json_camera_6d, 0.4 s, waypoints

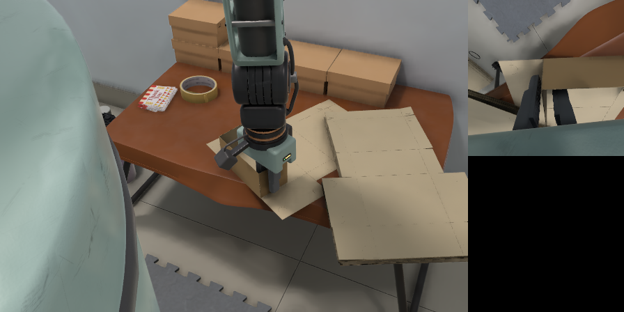R 62 59 793, 10 73 68, -67 -45 59, 14. Camera 579, -6 -75 -66
{"arm": {"position": [0.062, 0.059, 0.793], "rotation": [-0.736, 0.512, -0.443, -0.669, -0.453, 0.589], "gripper": 0.014}}

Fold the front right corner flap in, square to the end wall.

{"arm": {"position": [0.057, 0.023, 0.759], "rotation": [-0.736, 0.509, -0.446, -0.669, -0.449, 0.592], "gripper": 0.024}}
